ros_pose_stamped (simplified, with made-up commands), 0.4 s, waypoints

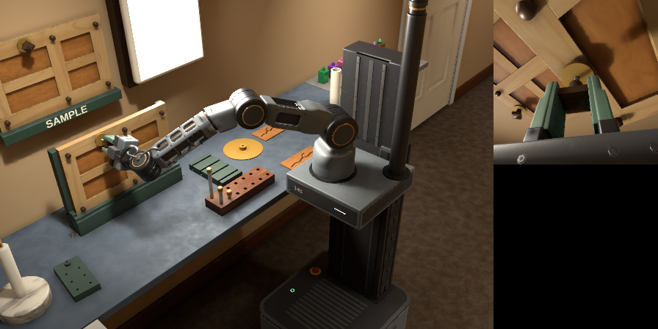R 604 -451 1117, 0 -100 0, 41 0 -91, 27. Base. Camera 1268 874 1964, -57 -61 -56, -71 70 -5
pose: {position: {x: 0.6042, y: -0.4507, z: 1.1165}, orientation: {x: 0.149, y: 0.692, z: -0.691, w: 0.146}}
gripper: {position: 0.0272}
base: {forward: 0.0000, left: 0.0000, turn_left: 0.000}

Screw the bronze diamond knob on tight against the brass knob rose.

pose: {position: {x: 0.6057, y: -0.4671, z: 1.1177}, orientation: {x: 0.148, y: 0.692, z: -0.691, w: 0.148}}
gripper: {position: 0.0000}
base: {forward: -0.0001, left: 0.0000, turn_left: 0.000}
